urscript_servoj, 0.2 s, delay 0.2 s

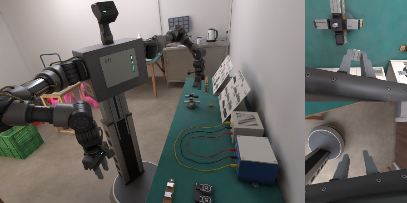R joints 97 51 -115 124 -71 -7 -54, 414 -332 217, 0 0 -100, 56 -83 0, 33. L joints 68 109 -107 107 -51 -4 106, 158 658 156, 0 0 -100, -35 94 0, 21. Torso joints 876. Base. Camera 979 -441 780, -72 52 -46, 64 76 -13
servoj([1.6922, 0.8908, -2.0058, 2.1617, -1.2404, -0.1224, -0.9363]) # right
rq_move(178) # right
servoj([1.1846, 1.9028, -1.8721, 1.8739, -0.8922, -0.0706, 1.8511]) # left
rq_move(206) # left
set_torso([0.876])
set_base([0.000, 0.000, 0.0000])

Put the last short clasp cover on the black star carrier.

servoj([1.6899, 0.8892, -2.0063, 2.1619, -1.2391, -0.1256, -0.9348]) # right
servoj([1.2373, 1.8699, -1.9864, 2.0084, -0.8481, -0.1956, 2.1713]) # left
rq_move(255) # left
set_torso([0.877])
set_base([0.000, 0.000, -0.0001])
